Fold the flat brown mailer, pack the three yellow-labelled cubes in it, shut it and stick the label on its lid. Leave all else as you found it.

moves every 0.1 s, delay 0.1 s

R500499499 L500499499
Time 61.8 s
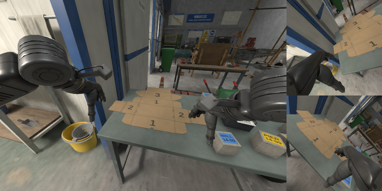C531 R551570308500600500496500600096t515488623i521606624m504606625r487607622l472604602e623549263 L456561323500600500505500400096t515512623i521394624m504394625r487393622l472396602e388541270 E498517

R500496499 L500496498
R500490498501500500500e498499502 L500490498501500500500e503501502
R499482497e496495502 L500481497e505498502
R499475497e495489500 L499475497e506492500
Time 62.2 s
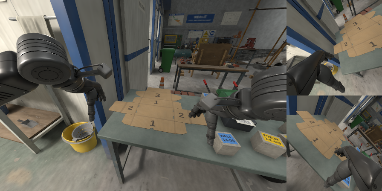C531 R551569309500600501496499600096t515488623i521606624m504606625r487607622l472604602e623551265 L456560324500600501505501400096t515512623i521394624m504394625r487393622l472396602e389543272 E498517

R500471497e495483499 L500471497e507485498
R500472498e495483499 L499472498e507485498
R500474500e495483499 L500474499e507485498
R499476501e496482497 L500476500e506484497
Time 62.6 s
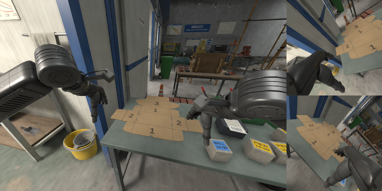C527 R550571317500600501496499600096t515488623i521606624m504606625r487607622l472604602e620557272 L455562332500600501505501400096t515512623i521394624m504394625r487393622l472396602e391550279 E498517

R499476499e496481496 L500476500e505482496
R499476499e497480496 L499476499e505481495
R500474499e497480496 L499474499e505481496
R500476500e497481496 L500476500e505483497
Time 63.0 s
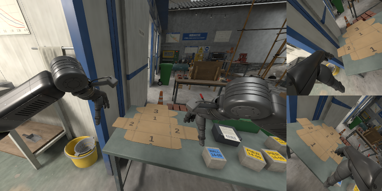C524 R550574324500600501496499600096t515488623i521606624m504606625r487607622l472604602e619561278 L455564339500600501505501400096t515512623i521394624m504394625r487393622l472396602e393554284 E498517

R500476500e496482497 L500477500e506483497
R499478500e496482497 L500478500e505483497
R499476499e496482498 L500477500e505483497
R500477499e496483498 L499478500e506485498
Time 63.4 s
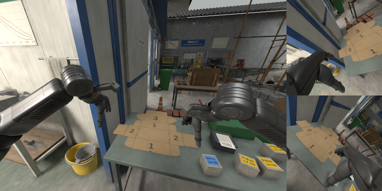C522 R550576330500600501496499600096t515488623i521606624m504606625r487607622l472604602e617565283 L455567345500600500505500400096t515512623i521394624m504394625r487393622l472396602e395559289 E498517

R500480500500500500500e496486498 L499480500e506487499
R500486500e496489498 L500486500e505491499
R499492500e496497500 L500492500e505499501
Re497502502 L500498500499500500500e504504501
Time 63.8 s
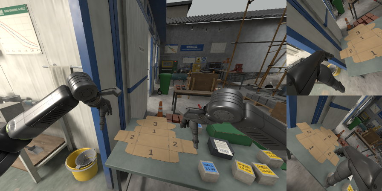C520 R550580335500600500496500600096t515488623i521606624m504606625r487607622l472604602e615570286 L454571350500600500505500400096t515512623i521394624m504394625r487393622l472396602e397564293 E498517

Le503504502
R500498499500500500500 L499498499
hold
hold
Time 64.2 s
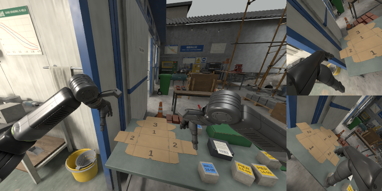C520 R550580335500600500496500600096t515488623i521606624m504606625r487607622l472604602e615571286 L454571350500600499505499400096t515512623i521394624m504394625r487393622l472396602e398565293 E498517

L500498498 B501500499
B508499494
B519498485
B532497475
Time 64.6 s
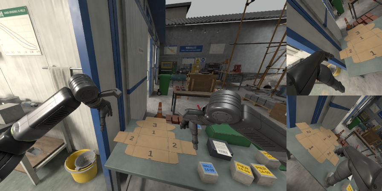C520 R550579335500600501496499600096t515488623i521606624m504606625r487607622l472604602e614571288 L454570350500600500505500400096t515512623i521394624m504394625r487393622l472396602e397566293 E498517

B543495467
B552494462
B557493458
B557493456
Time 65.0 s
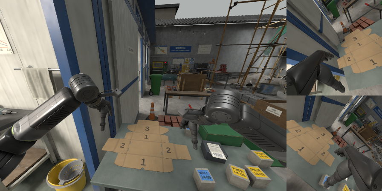C520 R550580335500600500496500600096t515488623i521606624m504606625r487607622l472604602e615571287 L454571350500600500505500400096t515512623i521394624m504394625r487393622l472396602e398566294 E498517

B553493459
B548494463
B539496470
B527497479
